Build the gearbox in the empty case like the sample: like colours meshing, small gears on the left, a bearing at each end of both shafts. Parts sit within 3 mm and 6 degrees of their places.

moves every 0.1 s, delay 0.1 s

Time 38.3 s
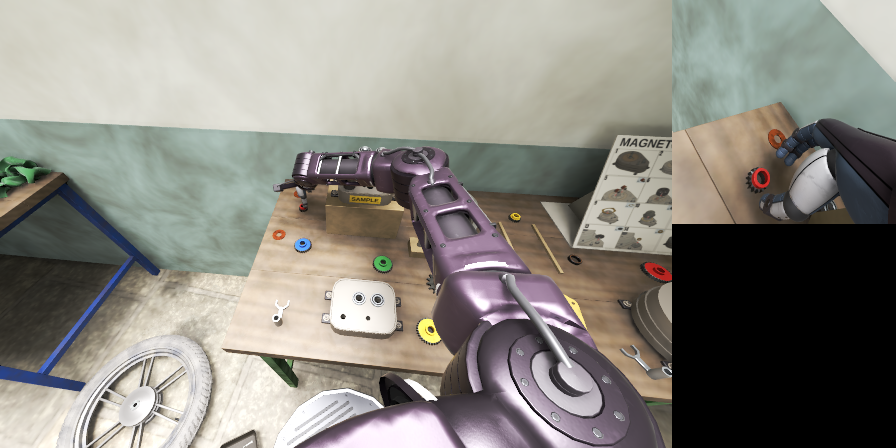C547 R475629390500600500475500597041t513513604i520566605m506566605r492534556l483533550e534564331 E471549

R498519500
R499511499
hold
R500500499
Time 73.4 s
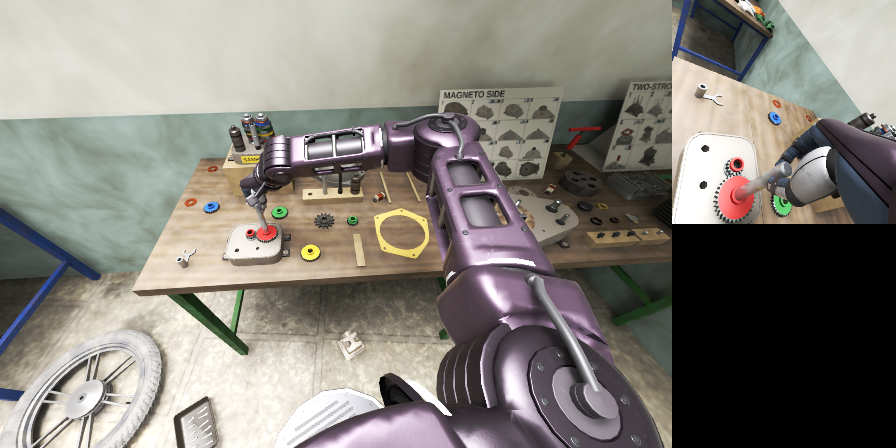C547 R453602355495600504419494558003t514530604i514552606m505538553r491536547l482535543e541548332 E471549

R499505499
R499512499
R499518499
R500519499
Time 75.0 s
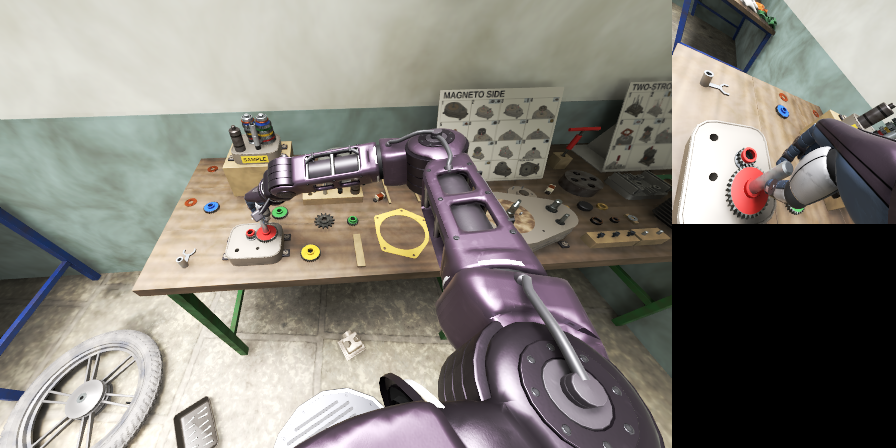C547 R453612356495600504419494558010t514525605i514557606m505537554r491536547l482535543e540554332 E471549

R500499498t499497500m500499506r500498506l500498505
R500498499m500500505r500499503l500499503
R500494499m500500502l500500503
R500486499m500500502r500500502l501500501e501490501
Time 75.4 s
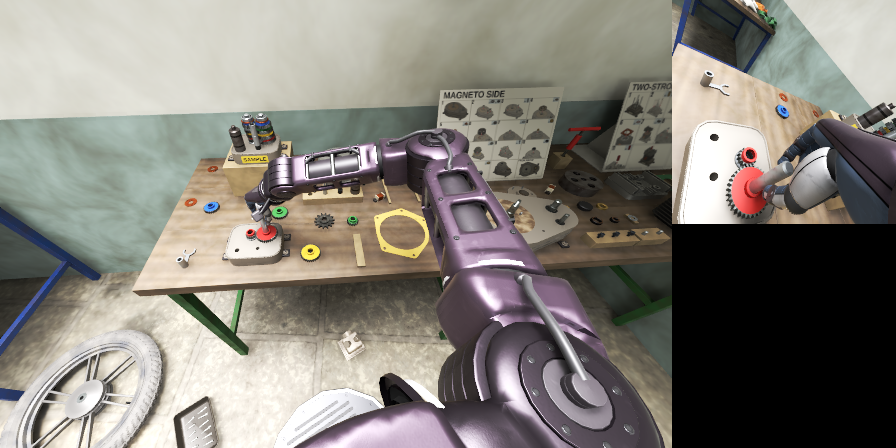C547 R453611355495600504419494558013t513521605i513557606m505537560r492534552l482533547e540554332 E471549

R499473498t499500500m500500502r500499502l501500501
R499465498r500500502l500500501
R499474499r500500502l500500501
R500489499l500500501
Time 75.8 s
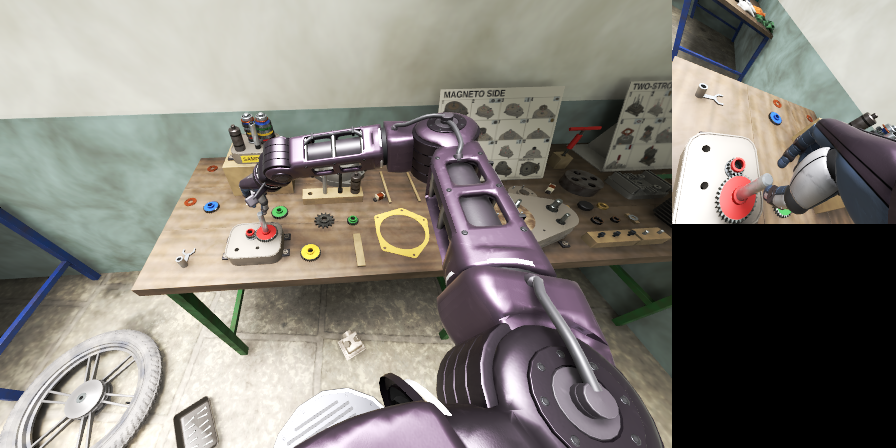C547 R453600355495600504419493558013t513521605i513557606m506536562r492534554l482533549e541547332 E471549

hold
hold
hold
R516501514500503499500t500499500i499501500
R533503529499507499500e522499497
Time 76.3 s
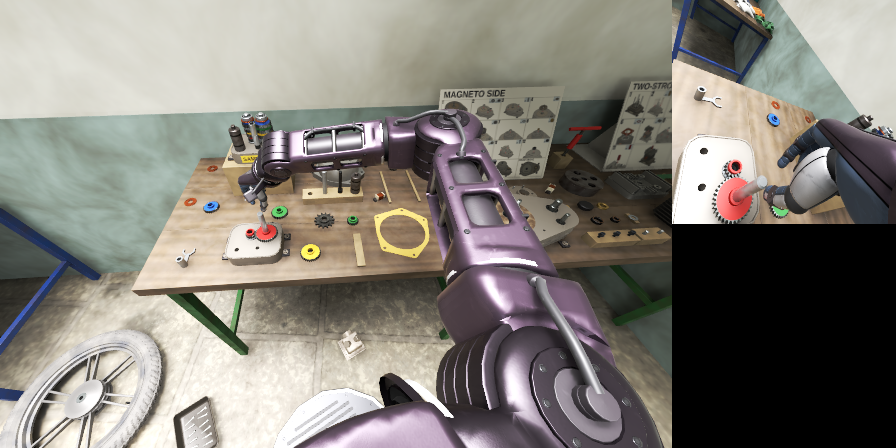C547 R454599356495600504419494559013t512521605i513557606m506536562r492534555l482533549e542547332 E471549

R543504537499508499500e526500496
R543503537499508499500e525500495
R542503537499508499500
R542504538499509499500
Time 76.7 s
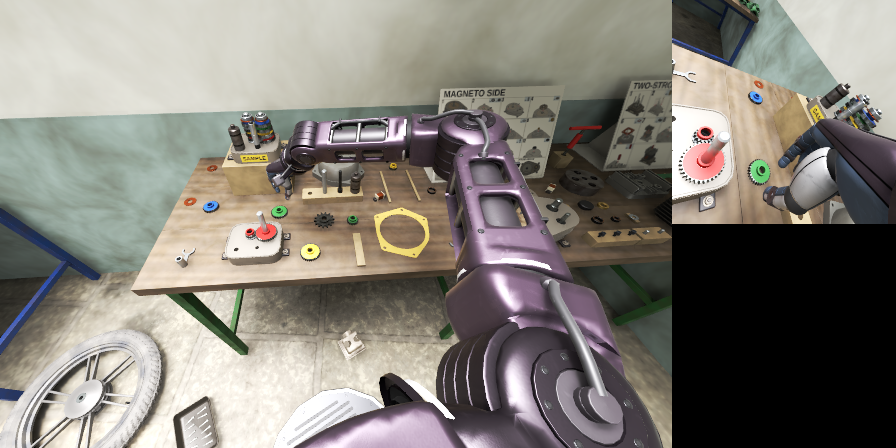C547 R470600371497600503426496567014t512520605i512558606m506536562r492534555l482533549e552547330 E471549

R542504537499509499500
R543504537500508499500
R543503537500508499500
R543503538499509498500e504503498
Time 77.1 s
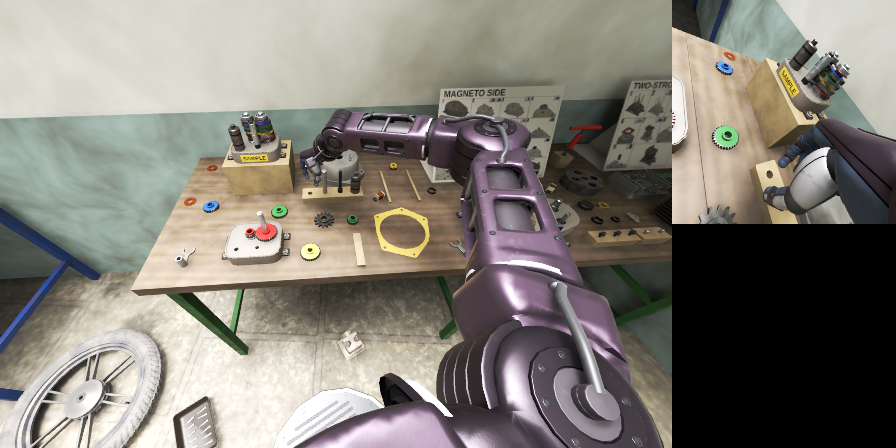C547 R488602387498600502435498576014t512520605i512558606m506536562r492534555l482533549e558549328 E471549

R542504537499509498500e499502500
R538503534500508499500
R525502521
R510500508
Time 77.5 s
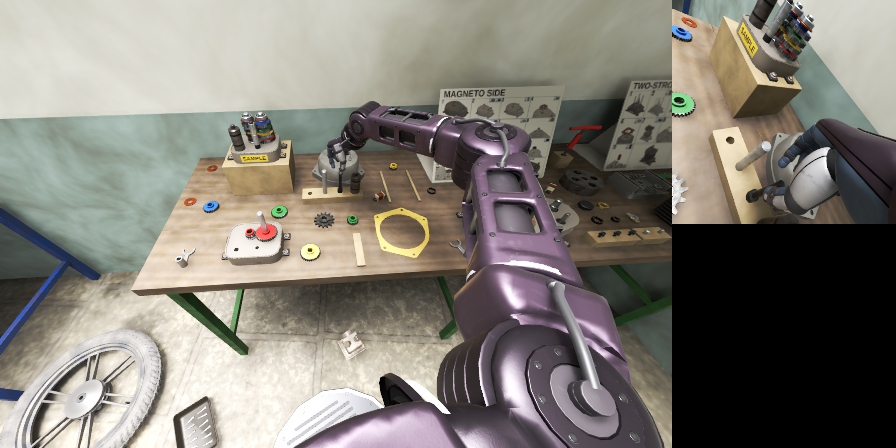C547 R505604401500600500444500583014t512520605i512558606m506536562r492534555l482533549e557551329 E471549

hold
hold
hold
hold
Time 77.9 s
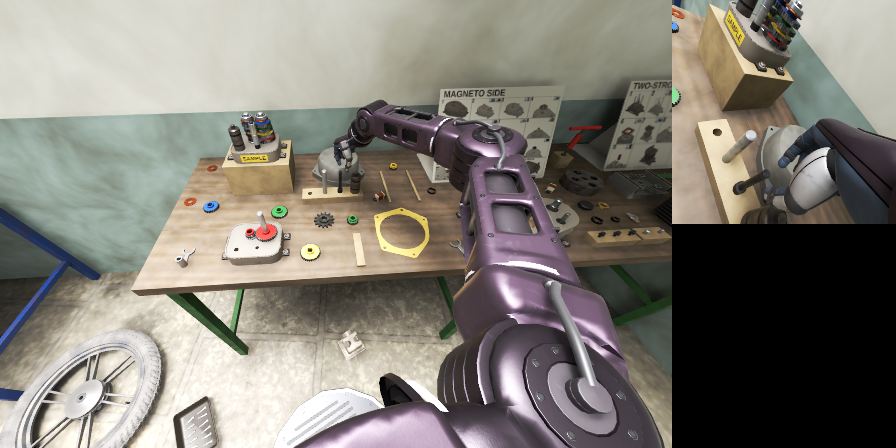C547 R506604403500600501444499583014t512520605i512558606m506536562r492534555l482533549e557551329 E471549

R496508499499500500500
R493516500
R494520500
R497518500
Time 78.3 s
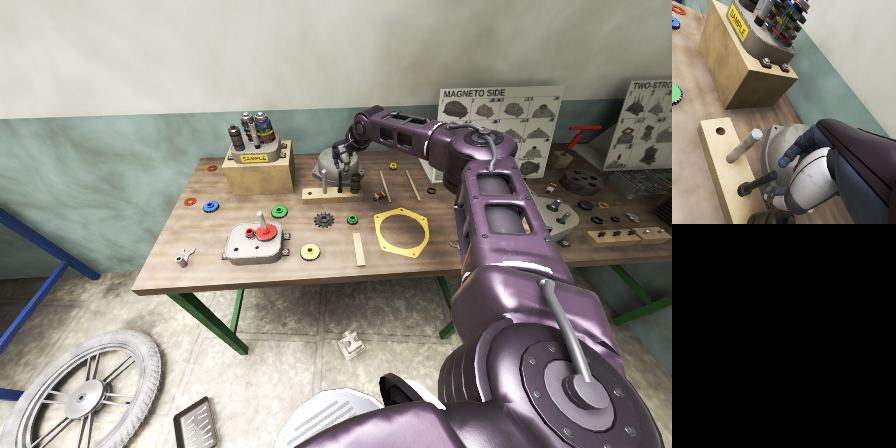C547 R504610403500600499444500583014t512520605i512558606m506536562r492534555l482533549e554554329 E471549

R499511499
hold
hold
hold
R500499498
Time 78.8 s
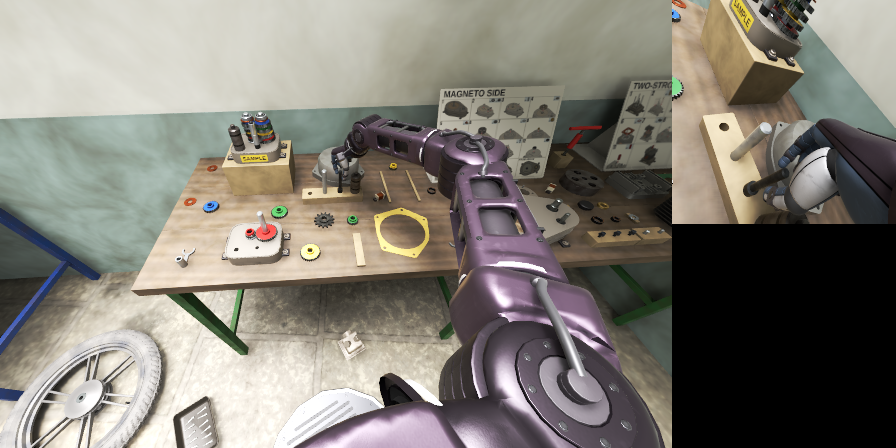C547 R504613403500600500444500583014t512520605i512558606m506536562r492534555l482533549e553556330 E471549

Rt500506500i501493500
hold
Rt500506500i501493500
Rt500506500i500493500
Rt500505500i500494500
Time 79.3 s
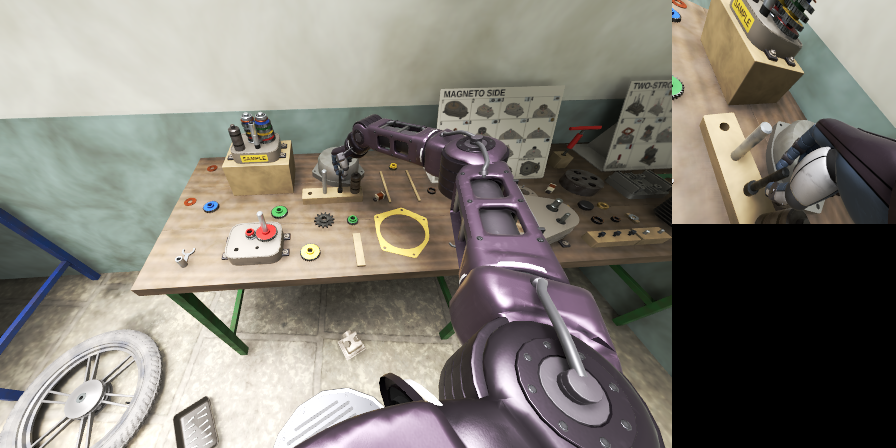C547 R504613403500600500444500583005t513526605i513551606m506536562r492534555l482533549e554556329 E471549

Rt500506500i501493500
Rt500503499i501496499
Rt501507497i502491497m500500499
Rt501512495i502487494m500500497r500500498l500500498
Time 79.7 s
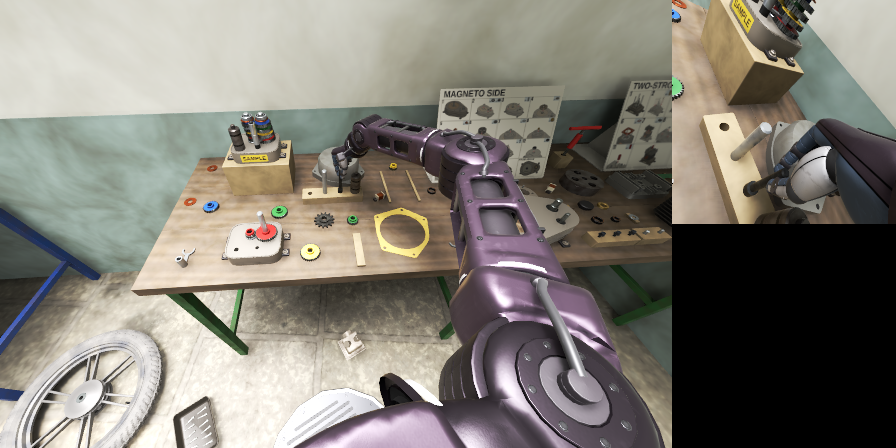C547 R504613403500600500444500583001t512529605i514548606m506536562r492534555l482533549e554556329 E471549

Rt502515495i502485494l501500498
R499495498t502515495m500500497r500500497
R499477498t502515495m500500497l501501498
R497459495r500500498
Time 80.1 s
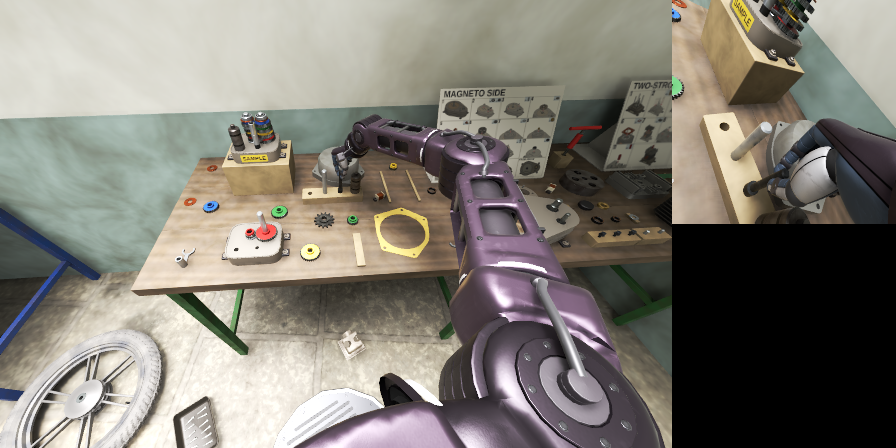C547 R504612403500600499444500583000t512529605i513547606m506537559r492534553l482533548e554554329 E471549

R490458482500496500500m500500497r500500498l500500498
R482469468500491500500e515481495
R476483458500488500500m500500497r500500498l500500498
R473493453500486500500
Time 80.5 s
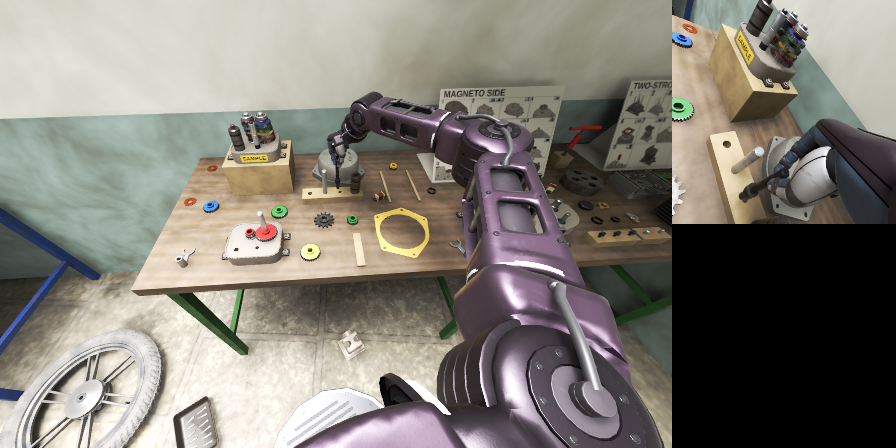C547 R499597395500600500438500578000t512529604i513547606m506537556r492533551l482534545e560547327 E471549

R472498451500486500500m500500498r500501498l500501498
R471499451499485500500
R470499451499485500500
R469499452499485500500m500501499r500501499l500501499e497497501
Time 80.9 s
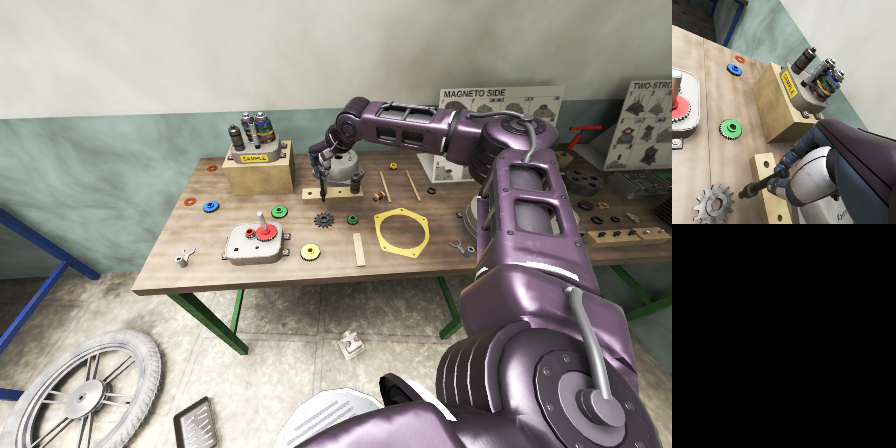C547 R488596376500600500423500564000t512529604i513547606m506537554r492534549l482535544e563546326 E471549

R466499455500485500500e491494503
R464499458500485500500
R464499465500484500500
R464499472499482500500r500501499
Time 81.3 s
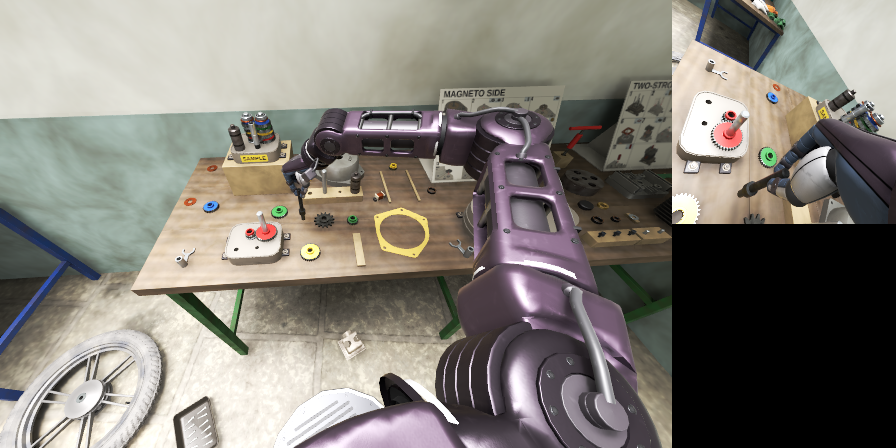C547 R474596359500600501412500547000t512529604i513547606m506538553r492535548l482535543e557545328 E471549

R463499478499481500500
R461498481500481500500
R460498482500481500500
R461500484500482501500
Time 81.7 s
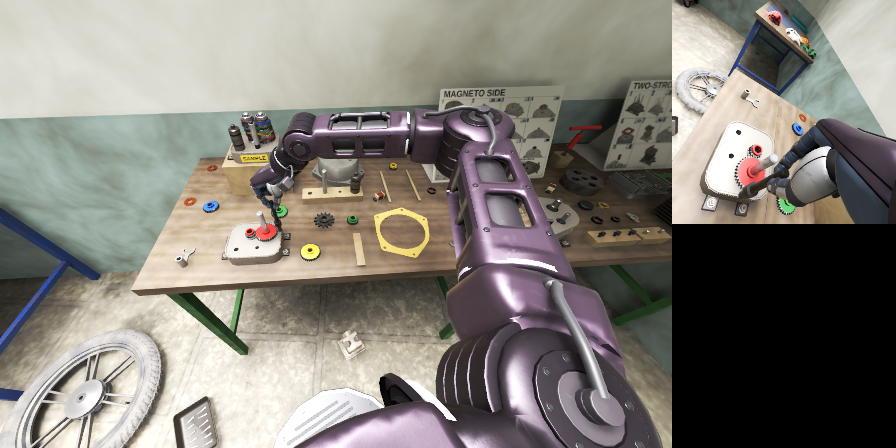C547 R459596350501600500402501522000t512529604i513547606m506538553r492536547l482536543e544546331 E471549

R468509487500485501500e471507503
R476516490500489500500
R487513493500494500500
hold
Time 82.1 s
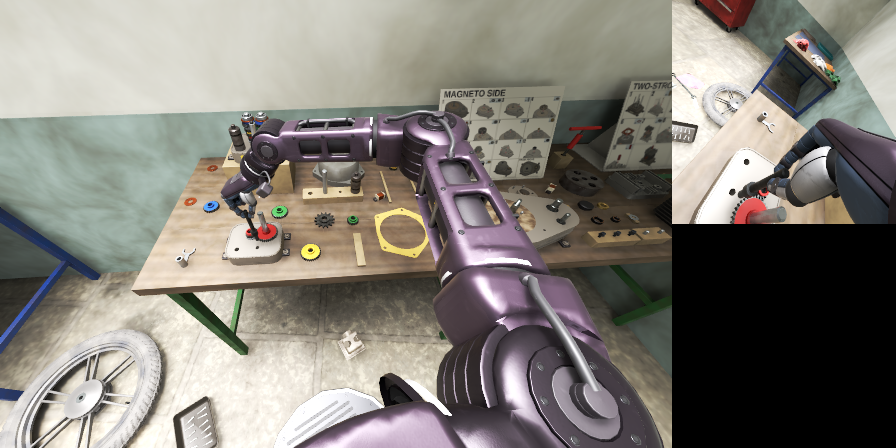C547 R447600345501600500400501502000t512529604i513547606m506538553r492536547l482536543e534549332 E471549

hold
hold
hold
R502504498499500501500
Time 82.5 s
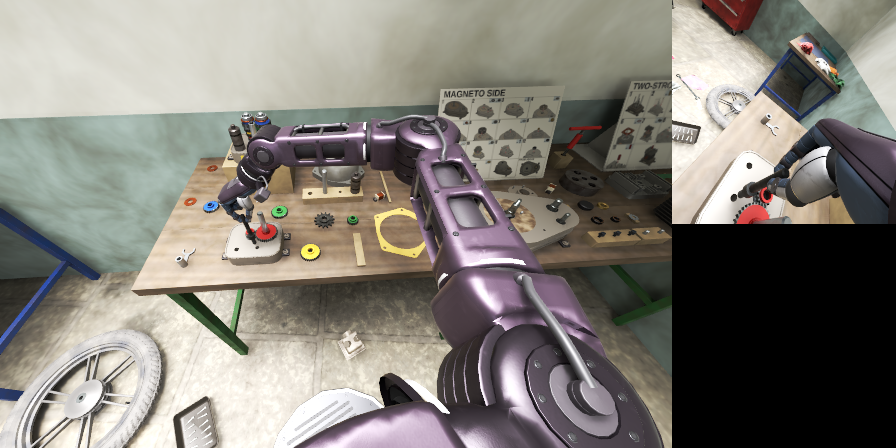C547 R447601345500600500400500502000t512529604i513547606m506538553r492536547l482536543e534549332 E471549

R505509497499500502500
R504508497499500502500
hold
hold
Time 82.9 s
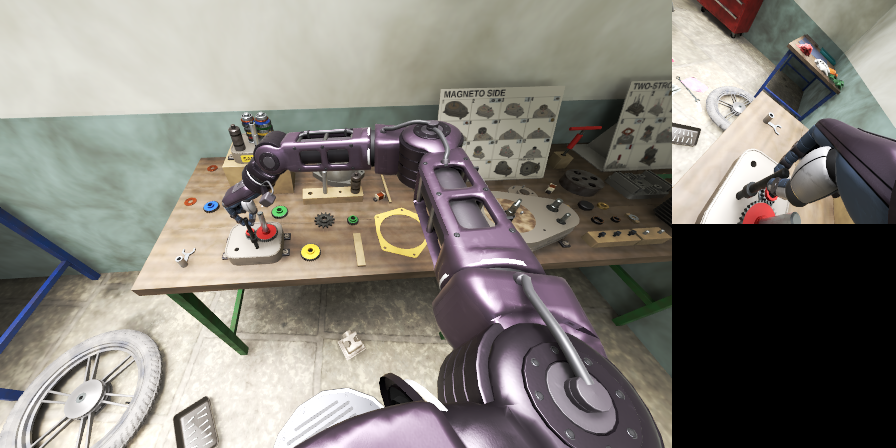C547 R448603344498600498400498502000t512529604i513547606m506538553r492536547l482536543e536552332 E471549

hold
R500499498
R501500499
R501503499
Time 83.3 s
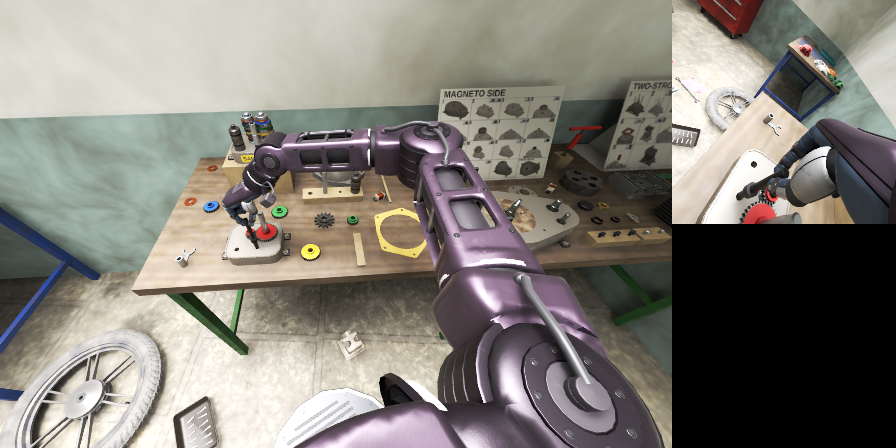C547 R448603344498600498400498502000t512529604i513547606m506538553r492536547l482536543e536552332 E471549

R500505499
R500505499
R500504499
hold
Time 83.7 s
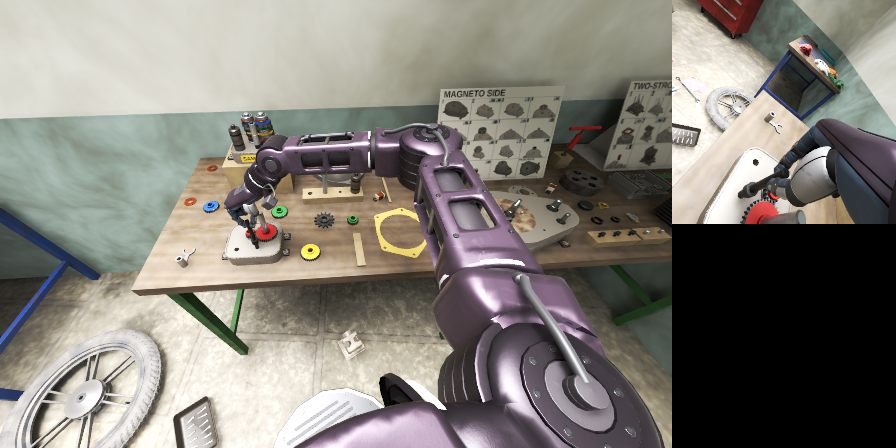C547 R448605345498600498400498502000t512529604i513547606m506538553r492536547l482536543e536553332 E471549

hold
hold
R499504498501500500500t503515495
R499510497502500500500
